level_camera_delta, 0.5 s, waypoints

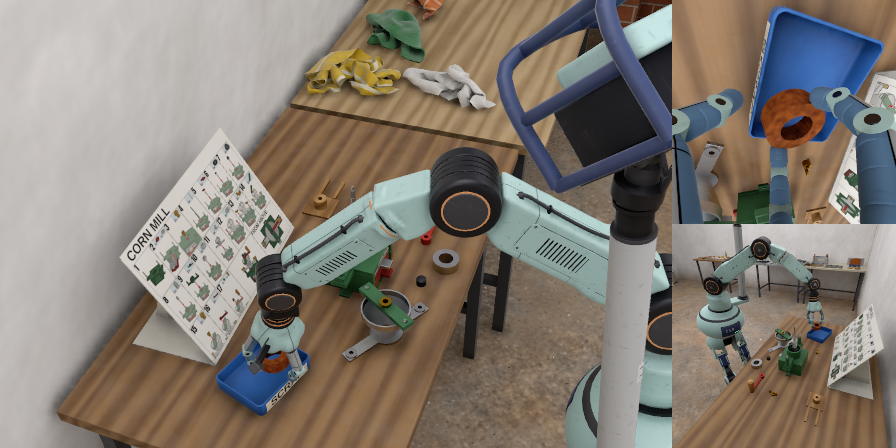R -179 1190 939, -12 98 17, -60 -21 77, 64, tips 0 -47 147, 35 13 150, -34 13 150. Base. Camera 2075, -4 67 74, 100 6 0

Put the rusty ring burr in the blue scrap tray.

R497528496501501501485t500500500i480496496m520496496 B499500500
